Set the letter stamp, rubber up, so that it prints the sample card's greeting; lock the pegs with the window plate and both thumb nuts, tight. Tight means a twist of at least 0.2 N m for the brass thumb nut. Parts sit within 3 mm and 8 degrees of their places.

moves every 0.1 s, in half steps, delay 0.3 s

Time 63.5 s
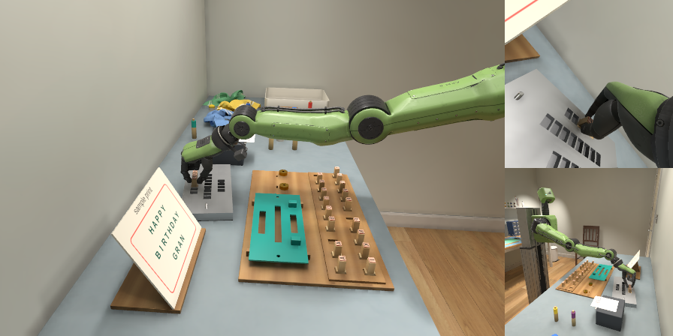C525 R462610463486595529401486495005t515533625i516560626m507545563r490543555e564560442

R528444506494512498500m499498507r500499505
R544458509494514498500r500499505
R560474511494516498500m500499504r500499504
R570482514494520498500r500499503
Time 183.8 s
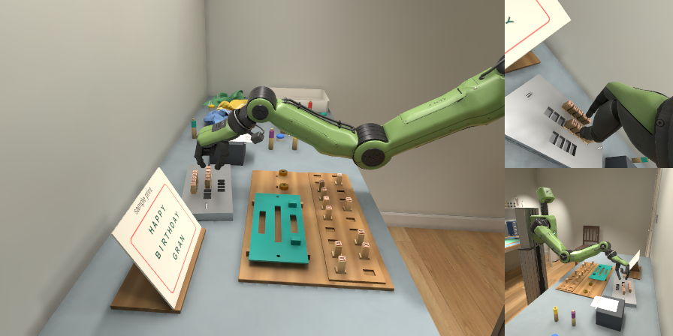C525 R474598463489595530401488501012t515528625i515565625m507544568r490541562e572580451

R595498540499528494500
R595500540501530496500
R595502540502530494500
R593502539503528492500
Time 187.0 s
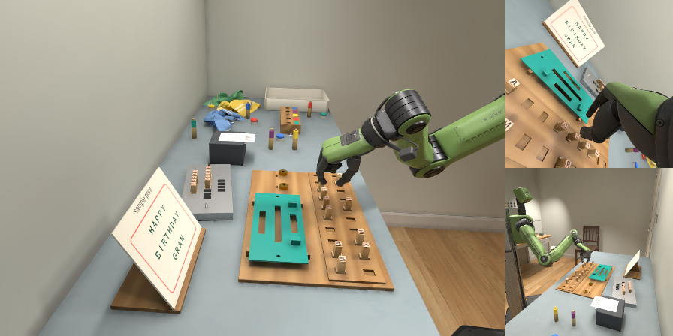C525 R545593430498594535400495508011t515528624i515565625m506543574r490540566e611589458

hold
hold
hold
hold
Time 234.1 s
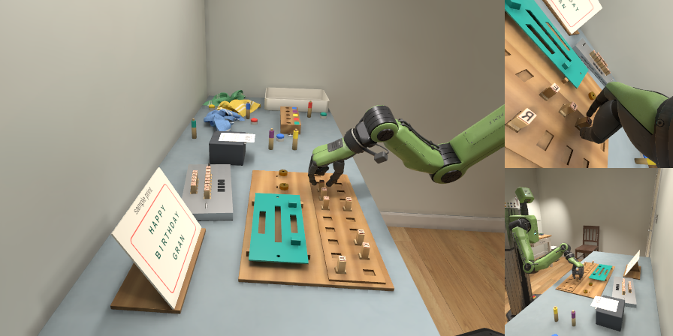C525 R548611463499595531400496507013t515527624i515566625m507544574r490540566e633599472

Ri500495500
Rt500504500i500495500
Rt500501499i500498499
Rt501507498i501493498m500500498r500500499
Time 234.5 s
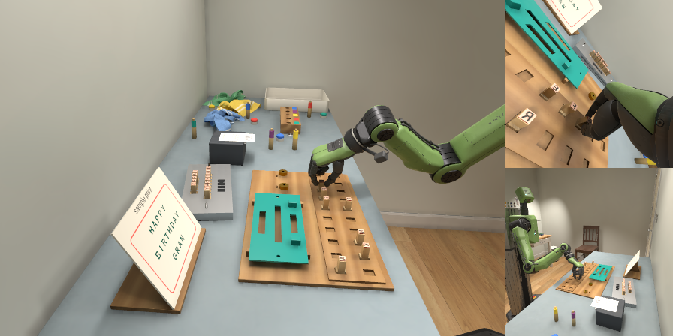C525 R548611463499595531400496507004t515533624i516560626m507544574r490540566e633599472

Rt501512496i502488496m500500497r500500497
Rt501514495i502487495m500500497
R500490500t501515495i502487495m500500497r500500497
R500472500502500501500t502514496m500500497r500500497
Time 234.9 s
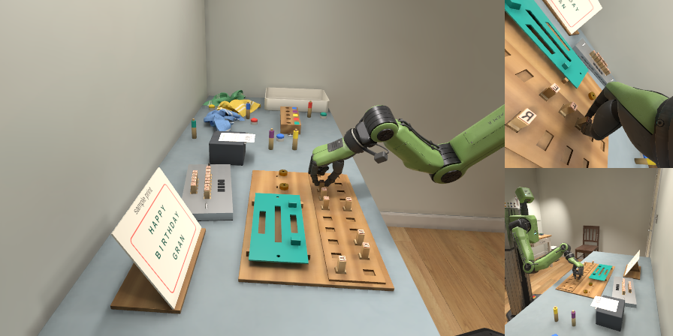C525 R548611463498595531400496507002t515534624i516558625m507544573r490540565e633599472

R496452499503498502500m500500497
R491436498504498501500m500500497r500500497
R474430498504496501500
R447436500504492501500m500500497r500501497
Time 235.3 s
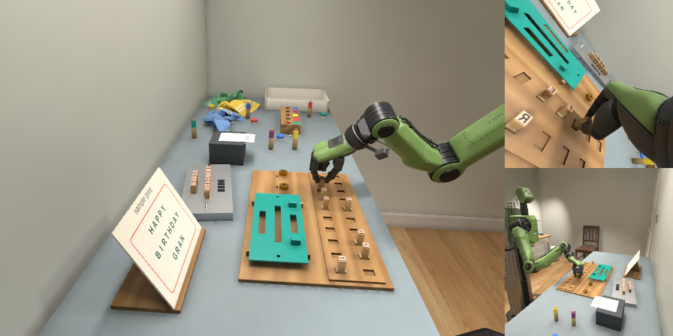C525 R547607463498595532400495507001t515535624i516558625m507544569r490541561e632599472

R424448500503490502500
R412462500502490504500m500500497
R406476501499490504500m500500497r500501499
R402484500499490504500
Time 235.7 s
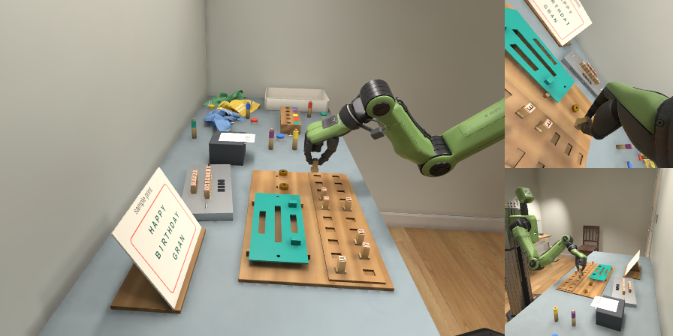C525 R539594463496594535400494503001t515535624i516558625m507544566r490541557e623593469

R404490500498490506500
R410496499498490506500
R417500499499492504500
R424500500499492504500
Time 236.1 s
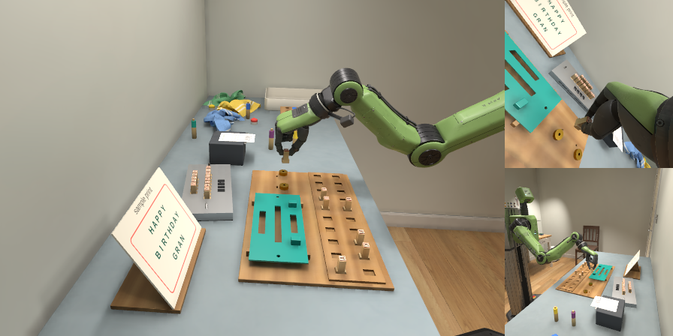C525 R519589463491594534400492496001t515535624i516558625m507544563r490542556e611583462

R432500500499492504500
R438500498498494506500
R456500499498496503500
R478502499
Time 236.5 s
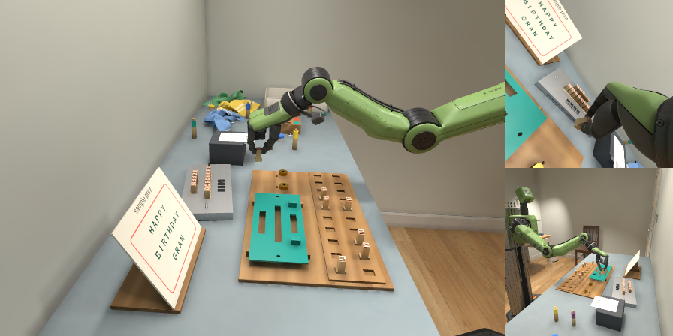C525 R502588463488594532401490490001t515535624i516558625m507544563r490542556e601571456

hold
hold
hold
R500500530500506503500
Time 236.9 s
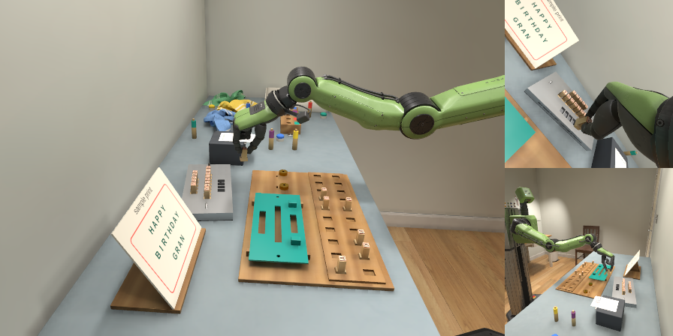C525 R495588463486594530401489487001t515535624i516558625m507544563r490542556e596560454

R499500557502510504500
R499500573500512503500
R500500566500512503500
R500498543
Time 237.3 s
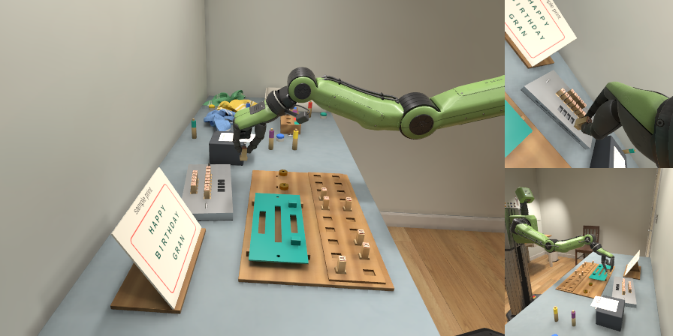C525 R495588467485594531401488490001t515535624i516558625m507544563r490542556e597561455

hold
R500498500500500500500
hold
hold
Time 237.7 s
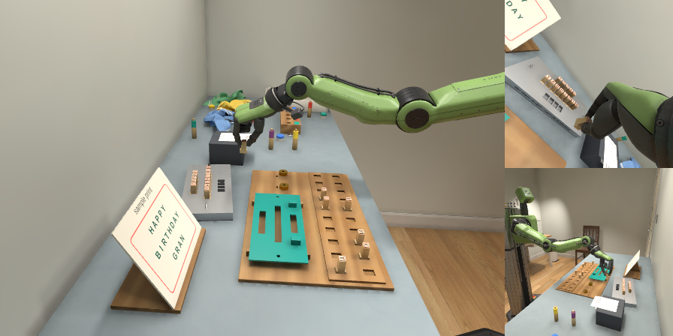C525 R494588478486594532401486496001t515535624i516558625m507544563r490542556e597558460

B501500500
B510500501
R500500500 B524500503
B536500503
B537500503
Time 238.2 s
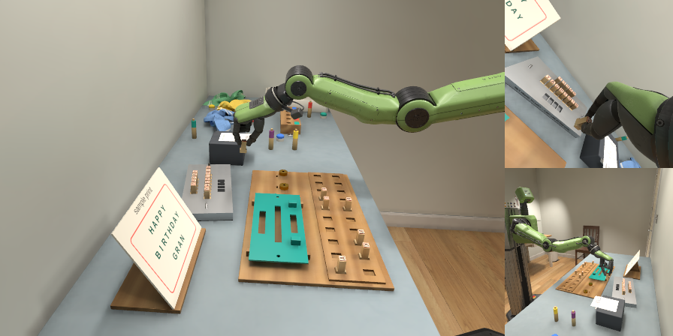C525 R494588478486594532401486496001t515535624i516558625m507544563r490542556e597558460

B527500503
hold
hold
hold
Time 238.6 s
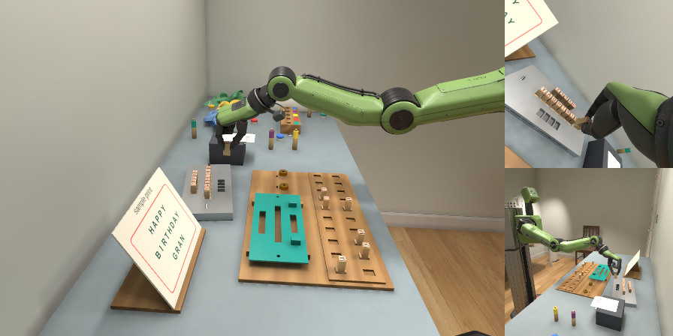C525 R481589472486594532401487495001t515535624i516558625m507544563r490542556e584558455

hold
hold
hold
hold
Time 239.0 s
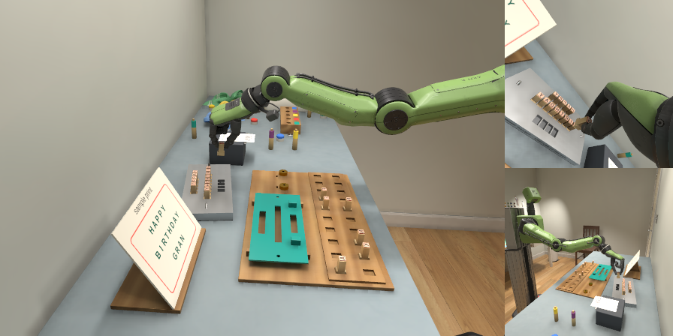C525 R480588472485594532401486495001t515535624i516558625m507544563r490542556e582558454

hold
hold
hold
hold
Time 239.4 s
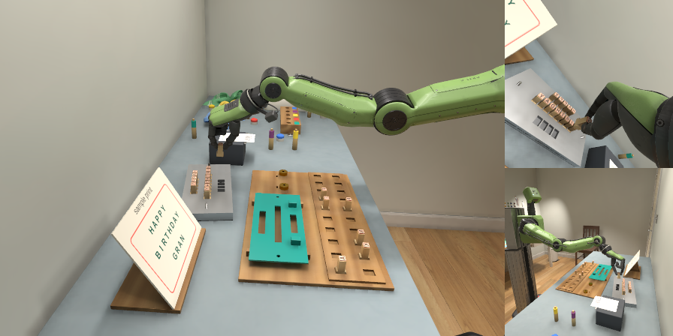C525 R479588471485594532401486495001t515535624i516558625m507544563r490542556e581558454

hold
hold
R502526501
R503552502
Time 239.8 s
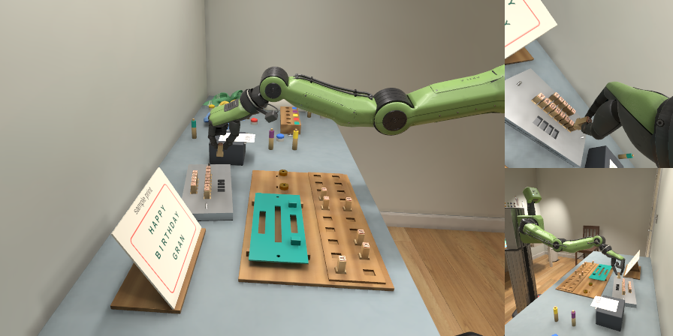C525 R479588471485594532401486495001t515535624i516558625m507544563r490542556e581558454

R503564502500502500500
R502554501
R500546500497500500500
R500538500
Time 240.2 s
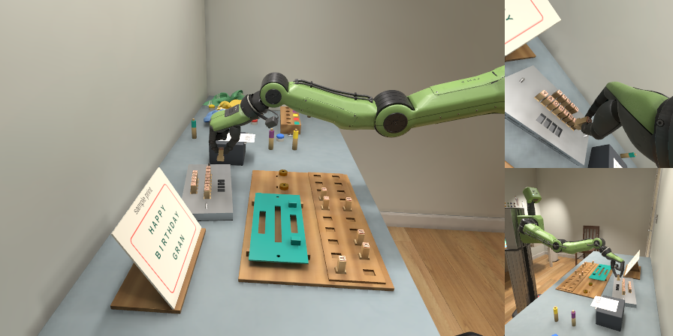C525 R479594471486594532401487495001t515535624i516558625m507544563r490542556e582560454

R500530500
R501524498
hold
R500502500
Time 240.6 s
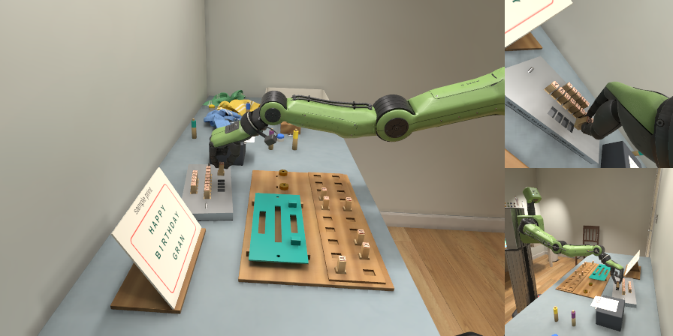C525 R479604472486594531401486496001t515535624i516558625m507544563r490542556e583562454

hold
R500500500
hold
hold
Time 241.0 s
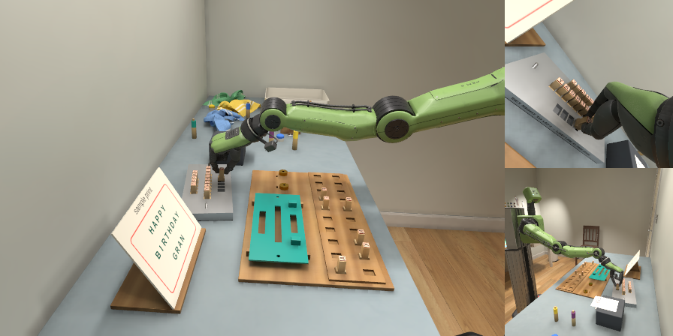C525 R479607472485594531401486496001t515535624i516558625m507544563r490542556e583563454

hold
R500502500
hold
R500504500
R500504500
R502504501
R503502500
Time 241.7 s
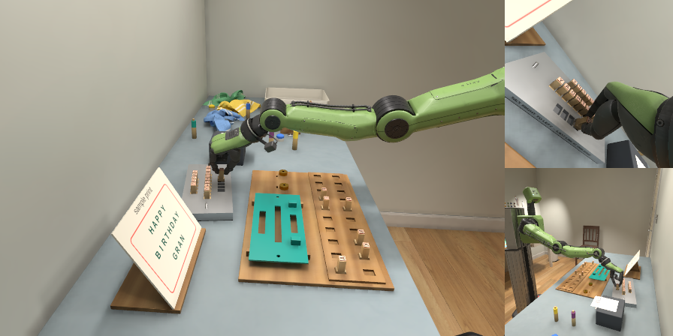C525 R479607472485594531401486496001t515535624i516558625m507544563r490542556e583563454

R503504500
R500506500
R497510500
R497510500
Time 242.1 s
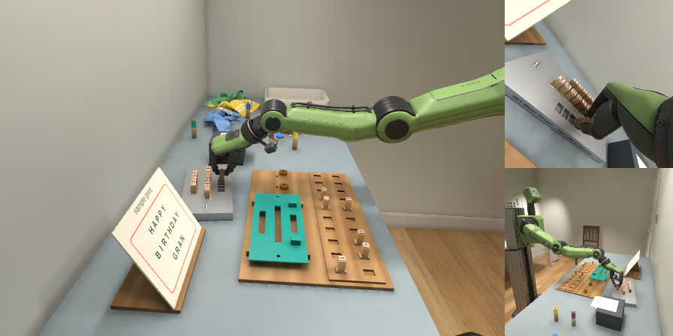C525 R480608472485594531401486496001t515535624i516558625m507544563r490542556e583563454

R498506499
hold
hold
Rt502511497i501490497r500501500
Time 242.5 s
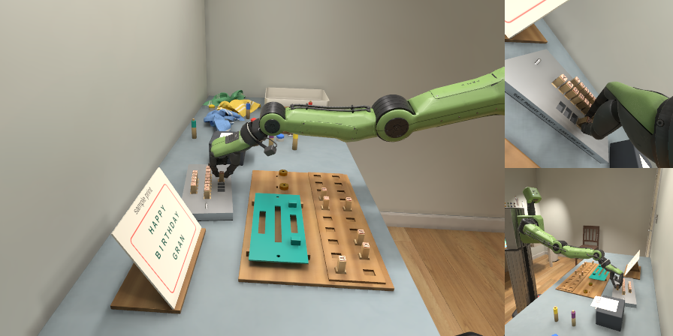C525 R479610472485594531401486495001t515535624i516558625m507544563r490542556e583562453

Rt501504499i501497499r500501500
Rt500499500i500501500r500499500
R500498500t500498500i500502500r500499500
R500486500t500497500i499503500
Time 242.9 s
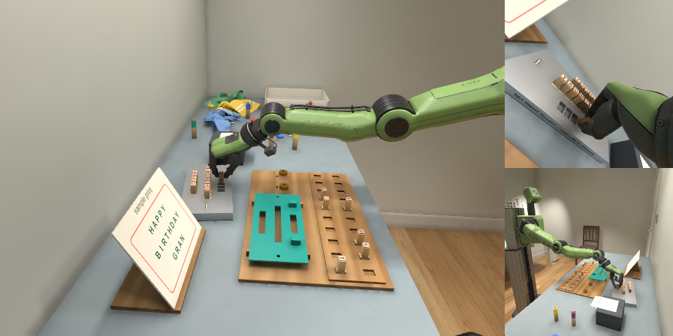C525 R479610472485594531401486495001t515535624i516558625m507544563r490543556e583562453

R500470500t500496500i499504500
R503450500500504500500t500496500i499504500m500500504r500499504
R509440502498506499500i500503500m500499504r500498506
R523446503497508498500m499499508r500498506
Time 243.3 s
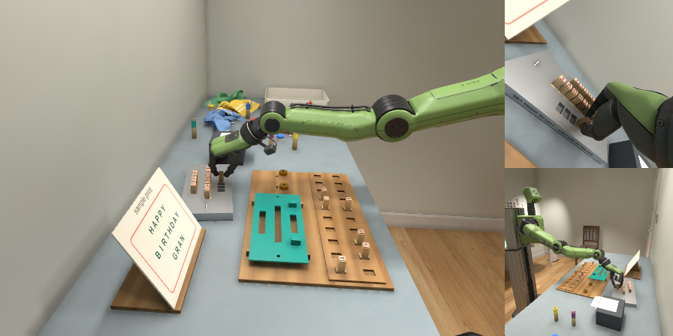C525 R479608472485594531401486495006t515532624i515561626m507544563r490542556e583562453

R538458504498510496500m499500505r500500505
R554472506500512497500m500500503r500500504
R562480508500514497500m500500502
R574488506498516496500m500500502
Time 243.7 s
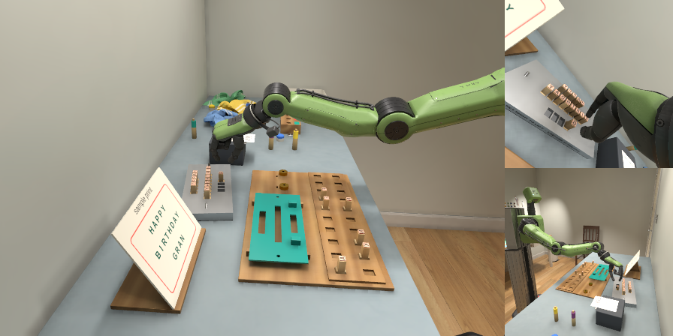C525 R482597472488594530401487500010t515529624i515565626m506543569r490540563e584564455

R581492507499518494500m500500502
R589496508499518494500m500500502
R595498510499520494500m500500502
R599500509499522494500
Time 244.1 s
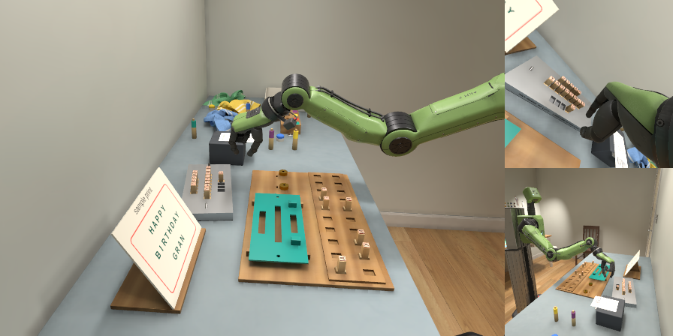C525 R496593473493595531401489511011t515529624i515565626m506543572r490540566e591575461

R601502510500522493500
R599502509502522494500
R594500509503520492500
R587500509503520492500
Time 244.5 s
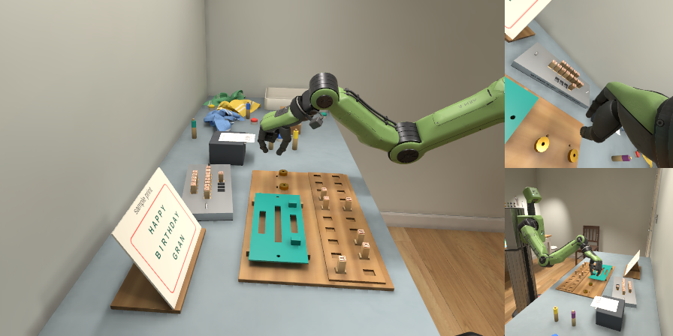C525 R517593475500595531404491525011t515529624i515565626m506543574r490540566e601584469

R574500506502516494500
R545502504501510496500
hold
hold
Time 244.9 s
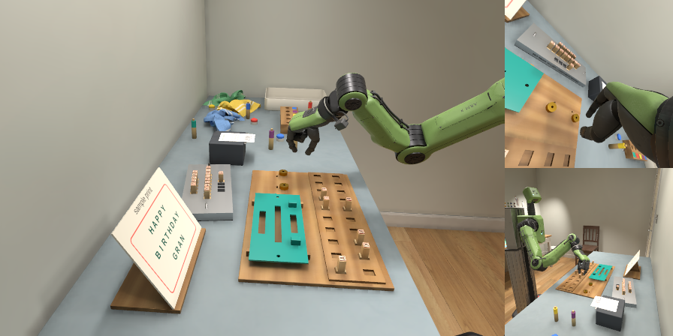C525 R536593477508594533408494538011t515529624i515565626m506543574r490540566e610588477

hold
B499500501
R502498501500500500500 B493500509
B481500525
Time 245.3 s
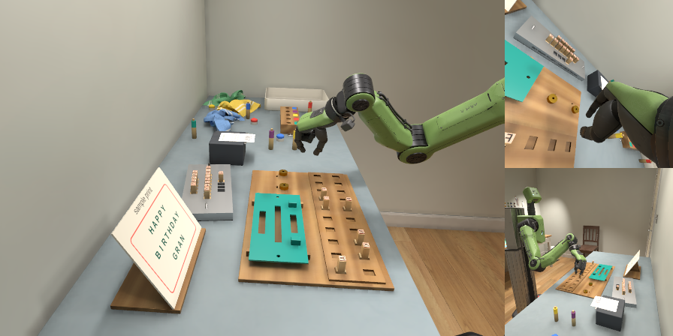C525 R540593477510594533409495541011t515529624i515565626m506543574r490540566e612588479

R503498500 B466499542
R504496498 B455498556
R504496498 B448497565
B446497568
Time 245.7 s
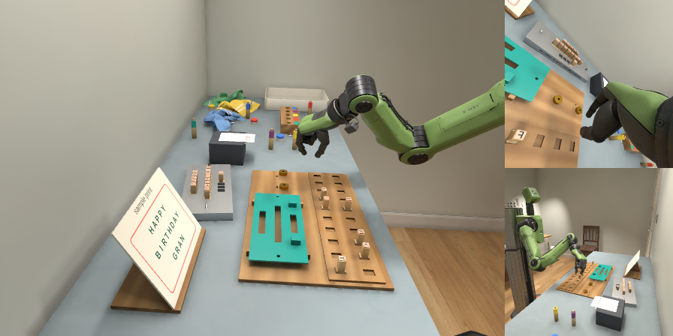C525 R541593472509594534407496537011t515529624i515565626m506543574r490540566e613588478

B448497565
B454497557
B464498545
B477499528
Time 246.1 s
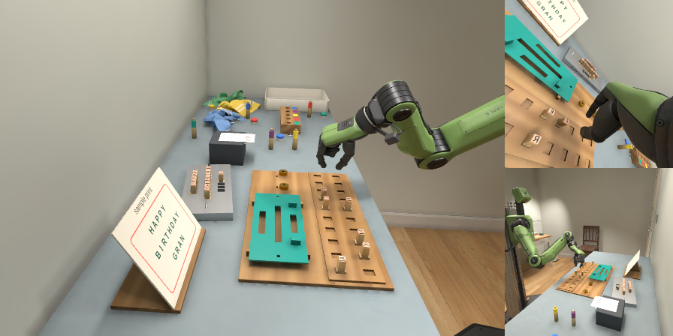C525 R551593450502594534402495519011t515529624i515565626m506543574r490540566e620588470

hold
R497504500
R497502500
hold
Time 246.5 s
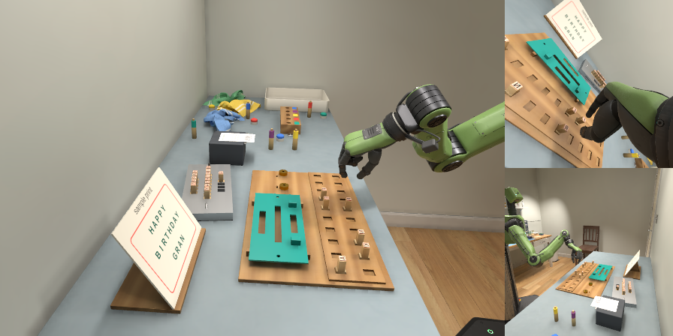C525 R560593438498594534400495507011t515529624i515565626m506543574r490540566e626588466

hold
hold
hold
hold
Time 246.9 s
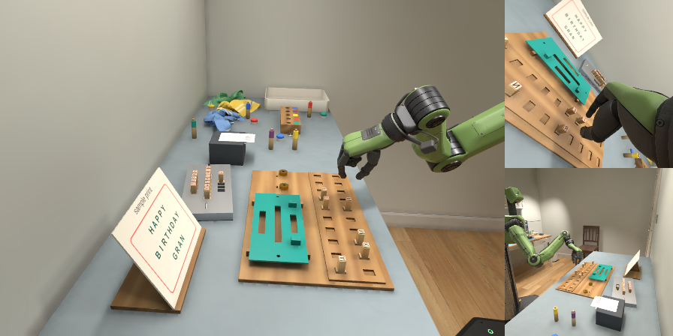C525 R559593439498594535400495507011t515529624i515565626m506543574r490540566e626588466

hold
hold
R502526501t501498500i500501500
R503550502
R503558502497500500500t500499500
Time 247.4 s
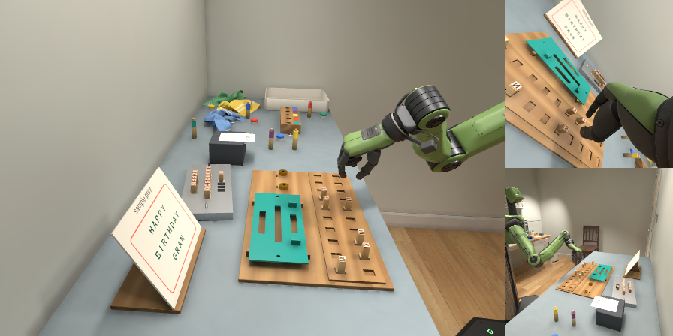C525 R559593439498594535400495507011t515529624i515565626m506543574r490540566e626588466

R502552501
R501544498497500500500
R501538498
R500530500497500500500
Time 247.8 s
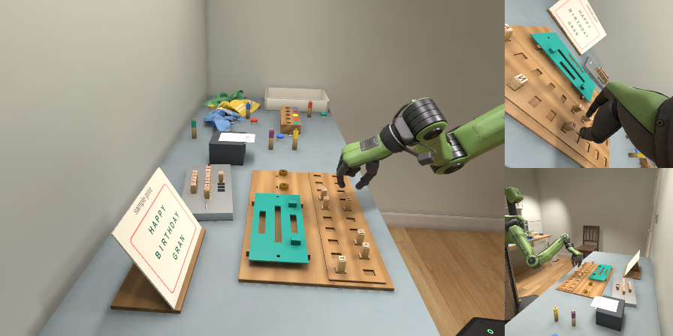C525 R559601439498594534400495507013t515527624i515566626m506543574r490540566e630591468

R502524501
hold
R501504498
hold
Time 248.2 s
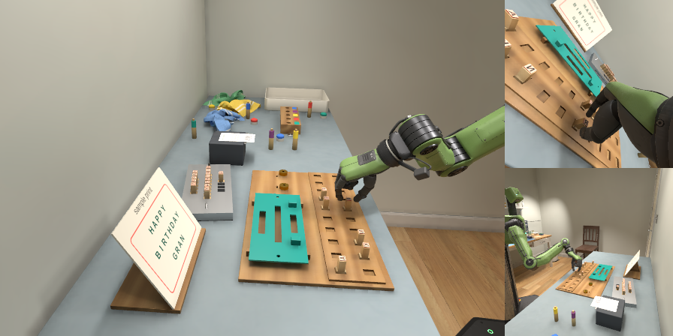C525 R560609439498595532400496507013t515527624i515566626m506543574r490540566e633593470

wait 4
Rt500505500i500494500
hold
Rt500505500i500494500
Rt500504500i501494500
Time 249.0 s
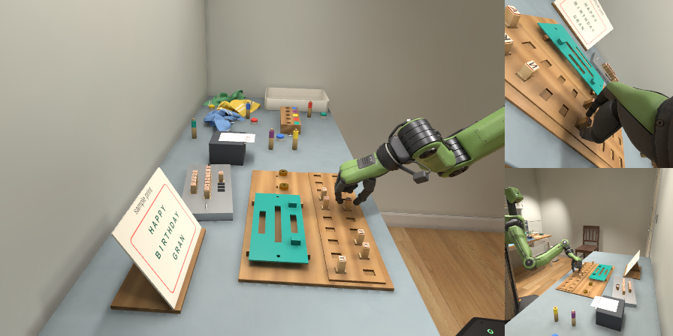C525 R560611439498595532400495507013t515527624i515566626m506543574r490540566e634594470

Rt500504500i501494500
Rt500500499i500497499
Rt501505498i501493497m500500499
Rt501511497i502489496m500500497r500500497
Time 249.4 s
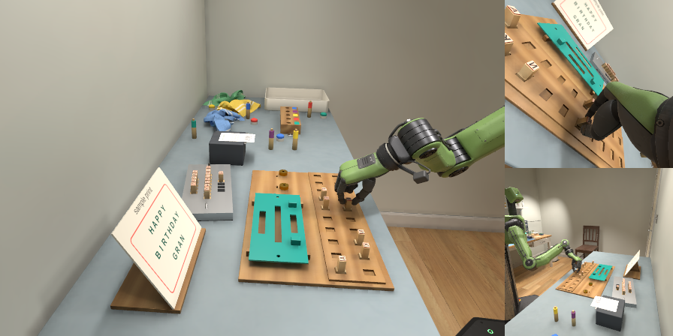C525 R560611439498595532400495507004t515533624i516559626m506543574r490540566e634594470

Rt501516495i502487495
Rm500500497r500500497
R500488497i502486495m500500497r500500497
R500470497503500500500t502514496m500500497r500500497
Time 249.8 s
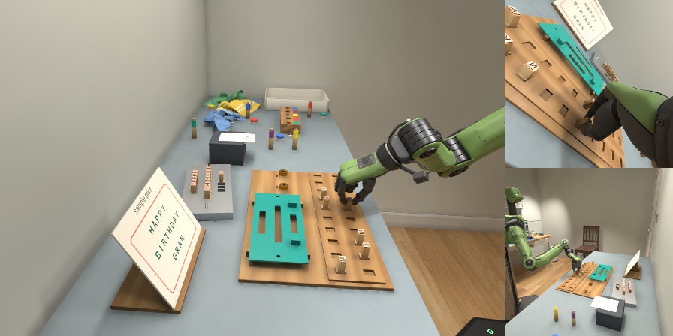C525 R560611439498595532400495507002t515533624i516556625m506543573r490540565e634594470

R495448496504496501500m500500497r500500497
R489430494507492500500
R471426485506488502500m500500497r500501497
R444434472503482502500
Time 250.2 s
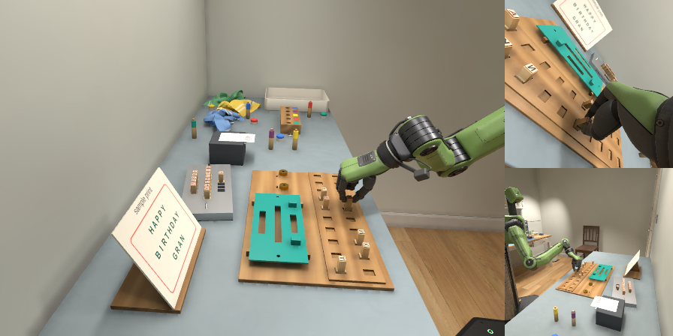C525 R560608439498595532400496507001t515534624i516557626m506543569r490540561e633593469

R424450461500480503500m500500497
R413466456498478503500m500501498r500501499
R407480454496478505500
R405488452496478505500
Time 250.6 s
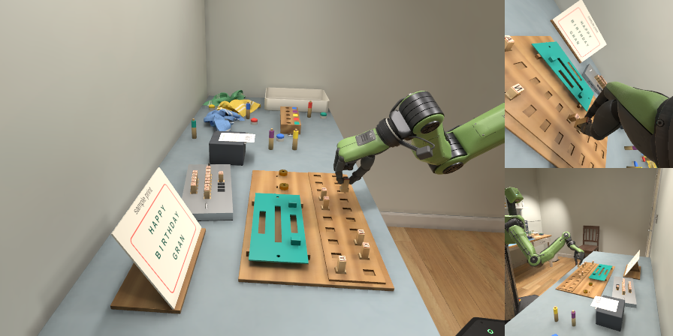C525 R553594436494593535400494498001t515534624i516557626m507544566r490541557e625588463

R407494451496478505500m500501499r499501499
R408496452498478506500
R413500456498480506500
R421500459498482506500
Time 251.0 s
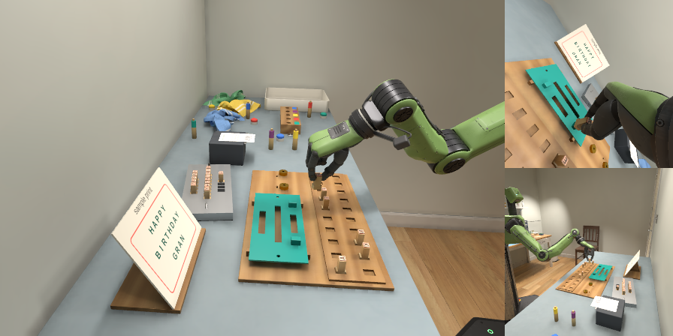C525 R534589426487594532402493483002t515534624i516557626m507545564r490542556e617581450

R430500463498484506500
R437500467499484504500
R456502476499488504500
R480502487
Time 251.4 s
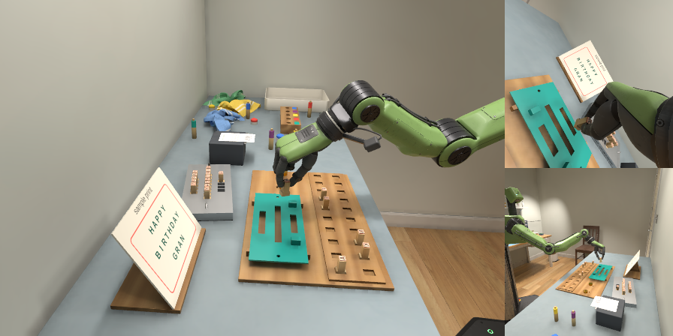C525 R515588417481594528405490469002t515534624i516557626m507545563r489543556e610570438

hold
hold
hold
B504500495
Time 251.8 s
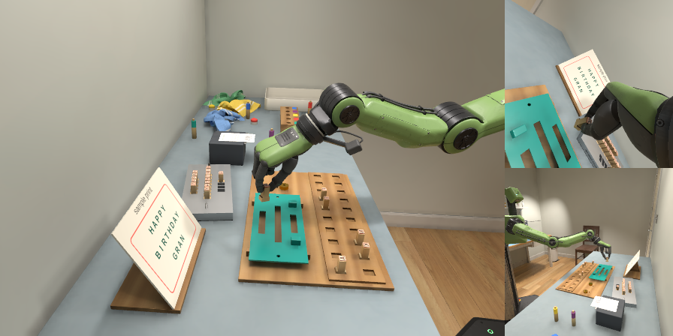C525 R506588412477594526409488461002t515534624i516557626m507545563r489543556e607560432

B514500483
B529499467
R493504502 B543499455
R493506500 B553498447
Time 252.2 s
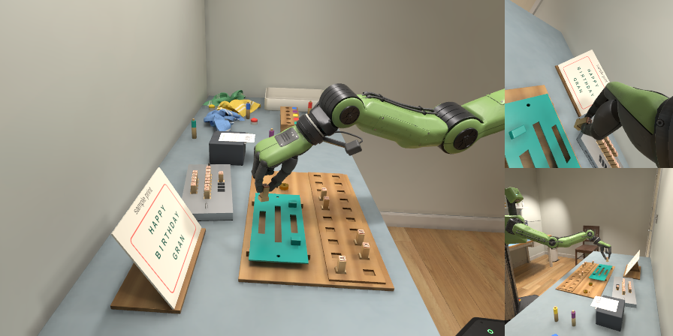C525 R506588413476594526408487462002t515534624i516557626m507545563r489543556e607561433

R496504499 B557498440
B556498438
B549498444
B539499454
